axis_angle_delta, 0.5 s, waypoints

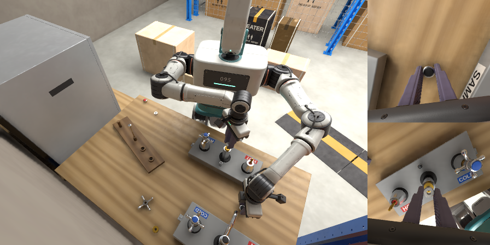R 379 72 167, -1 0 -100, -81 -58 0, 22. L 589 181 17, 0 0 -100, 98 18 0, 26. Base. Camera 859 17 870, -60 -19 -78, -27 96 -3

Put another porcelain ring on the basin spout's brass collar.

right position: 0.1 0.0 -0.5; rotation: 0.81 -0.15 -0.56 0.2; gripper: 1.3
left position: 0.0 0.0 0.1; rotation: -0.05 -0.23 -0.97 0.4; gripper: 1.6
base: 0.0 0.0 0.0
